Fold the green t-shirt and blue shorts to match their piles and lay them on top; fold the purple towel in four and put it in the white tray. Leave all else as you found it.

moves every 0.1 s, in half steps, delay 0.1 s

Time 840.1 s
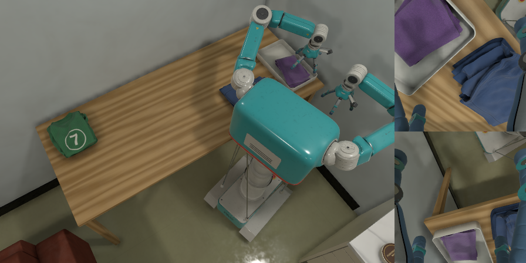C562 R671826457500600500416500555126t500428623i573500623m500573623r427500623e720788408 L645830523499600506550505414126t500573623i594500610m500427623r403500608e575768540

L491484469
L491484467500500502500
L491484469500500502500
L493484468502500502500
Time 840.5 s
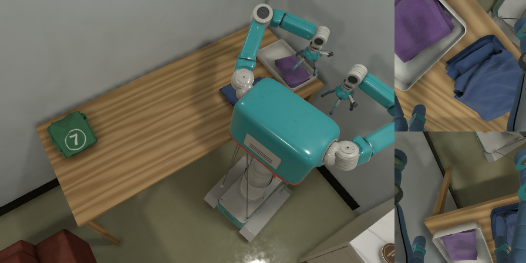C562 R671825457500600500416500555126t500428623i573500623m500573623r427500623e720788408 L643827517498600507550507414126t500573623i596500608m500427623r403500608e576765538

L491484469
L491486469500500502500
L491486471500500502500
L493488472500500502500
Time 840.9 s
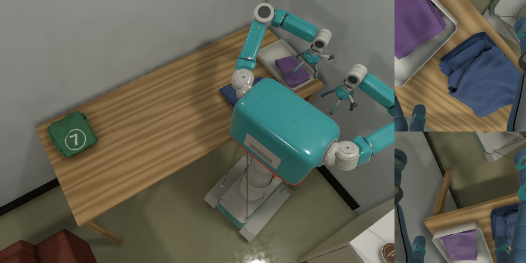C562 R671826457500600500416500555126t500428623i573500623m500573623r427500623e720788408 L641824511497600508550508414126t500573623i596500608m500427623r403500608e577762536

L494490474500500502500
L494492478
L494492482
L497494484
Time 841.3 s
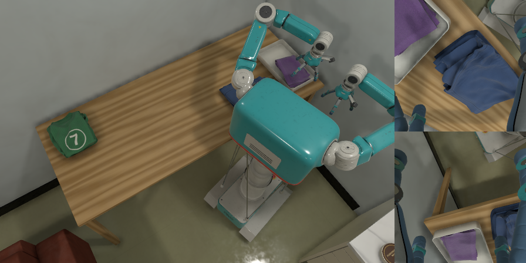C562 R671826457500600500416500555126t500428623i573500623m500573623r427500623e720788408 L640822505496600508550509414126t500573623i596500608m500427623r403500608e578761535

L497494486500500502500
L497494490
hold
hold
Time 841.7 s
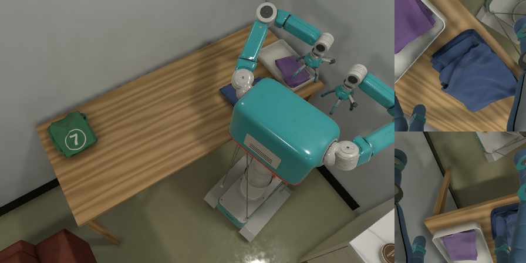C562 R671826457500600500416500555126t500428623i573500623m500573623r427500623e720788408 L639822503495600508550510414126t500573623i596500608m500427623r403500608e579760534

hold
hold
hold
hold
